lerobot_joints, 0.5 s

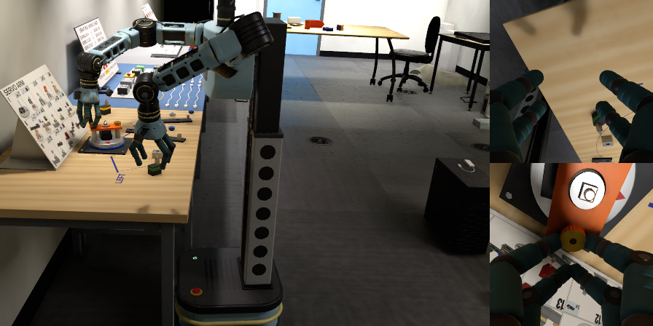R joints 92 11 -108 72 -85 70 117, 541 -16 96, 8 5 -100, -53 85 0, 17, tips 19 -15 129, 19 19 130, -19 4 131, -19 -5 131. L joints 30 121 -55 123 114 -62 162, 280 438 136, -6 -17 -98, 94 -34 0, 54, tips 19 35 131, 19 -35 131, -19 -35 131, -19 35 131. Torso joints 704. Base. Camera 201 1788 674, -12 -92 -37, -99 11 6
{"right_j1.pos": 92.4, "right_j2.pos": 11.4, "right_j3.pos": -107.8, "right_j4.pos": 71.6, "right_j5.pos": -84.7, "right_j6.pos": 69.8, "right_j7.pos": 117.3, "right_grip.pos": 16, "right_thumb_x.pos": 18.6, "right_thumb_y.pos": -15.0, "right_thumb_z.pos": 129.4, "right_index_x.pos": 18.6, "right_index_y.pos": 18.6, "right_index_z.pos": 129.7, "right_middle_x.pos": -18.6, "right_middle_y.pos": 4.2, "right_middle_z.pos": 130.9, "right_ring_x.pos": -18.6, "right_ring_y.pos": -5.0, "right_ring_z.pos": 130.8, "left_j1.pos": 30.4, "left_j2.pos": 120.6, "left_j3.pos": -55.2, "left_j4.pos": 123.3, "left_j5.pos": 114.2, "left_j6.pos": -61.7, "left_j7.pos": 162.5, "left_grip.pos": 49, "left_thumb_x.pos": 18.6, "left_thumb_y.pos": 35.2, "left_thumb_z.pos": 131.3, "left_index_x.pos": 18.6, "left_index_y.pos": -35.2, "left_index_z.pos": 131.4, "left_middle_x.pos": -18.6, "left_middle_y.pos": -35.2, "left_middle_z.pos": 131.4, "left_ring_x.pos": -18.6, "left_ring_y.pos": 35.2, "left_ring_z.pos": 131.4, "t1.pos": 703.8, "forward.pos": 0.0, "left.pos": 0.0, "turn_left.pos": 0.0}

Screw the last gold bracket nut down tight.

{"right_j1.pos": 92.6, "right_j2.pos": 12.2, "right_j3.pos": -108.1, "right_j4.pos": 70.8, "right_j5.pos": -84.6, "right_j6.pos": 69.9, "right_j7.pos": 124.5, "right_grip.pos": 2, "right_thumb_x.pos": 18.6, "right_thumb_y.pos": 8.8, "right_thumb_z.pos": 116.7, "right_index_x.pos": 18.6, "right_index_y.pos": -17.1, "right_index_z.pos": 108.3, "right_middle_x.pos": -18.6, "right_middle_y.pos": -33.3, "right_middle_z.pos": 100.1, "right_ring_x.pos": -18.6, "right_ring_y.pos": 31.9, "right_ring_z.pos": 100.6, "left_j1.pos": 30.3, "left_j2.pos": 120.5, "left_j3.pos": -54.9, "left_j4.pos": 123.4, "left_j5.pos": 114.1, "left_j6.pos": -61.8, "left_j7.pos": 162.9, "left_grip.pos": 49, "left_thumb_x.pos": 18.6, "left_thumb_y.pos": 34.6, "left_thumb_z.pos": 131.5, "left_index_x.pos": 18.6, "left_index_y.pos": -35.3, "left_index_z.pos": 131.5, "left_middle_x.pos": -18.6, "left_middle_y.pos": -35.3, "left_middle_z.pos": 131.5, "left_ring_x.pos": -18.6, "left_ring_y.pos": 35.3, "left_ring_z.pos": 131.5, "t1.pos": 703.9, "forward.pos": -0.1, "left.pos": -0.1, "turn_left.pos": 0.0}
